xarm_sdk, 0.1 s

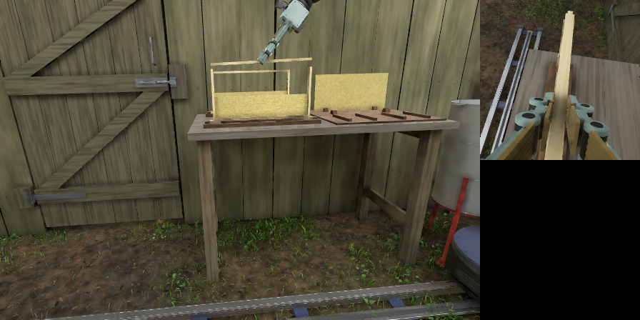R 934 -633 1091, 60 -15 -79, -24 -97 0, 18. Base. Camera 1434 490 1007, -31 -90 -30, -94 33 -3
arm.set_servo_cartesian([933.9, -632.8, 1091.4, 179.9, -37.9, -13.9])
arm.set_gripper_position(86)
base.move(0.0, 0.0, 0.0)

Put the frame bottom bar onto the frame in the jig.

arm.set_servo_cartesian([933.0, -633.2, 1085.5, 179.9, -37.8, -13.9])
arm.set_gripper_position(1)
base.move(0.2, 0.0, 0.0)
